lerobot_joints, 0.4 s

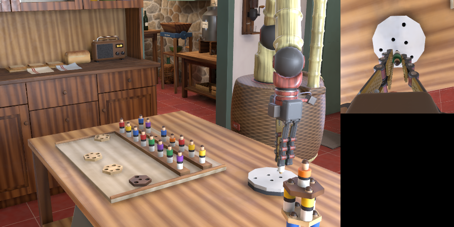R joints -61 28 31 81 0 40 61, 334 544 85, 0 0 -100, 0 -100 0, 18. Torso joints 268. Base. Camera 982 1478 537, -30 -91 -28, -95 32 -2
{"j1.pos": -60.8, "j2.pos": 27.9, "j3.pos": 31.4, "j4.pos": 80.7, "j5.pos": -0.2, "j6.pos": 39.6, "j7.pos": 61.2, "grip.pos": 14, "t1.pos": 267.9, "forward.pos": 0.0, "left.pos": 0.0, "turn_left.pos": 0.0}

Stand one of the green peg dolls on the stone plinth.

{"j1.pos": -60.9, "j2.pos": 29.3, "j3.pos": 32.1, "j4.pos": 80.2, "j5.pos": -0.6, "j6.pos": 38.0, "j7.pos": 61.6, "grip.pos": 0, "t1.pos": 267.9, "forward.pos": 0.2, "left.pos": 0.1, "turn_left.pos": 0.0}
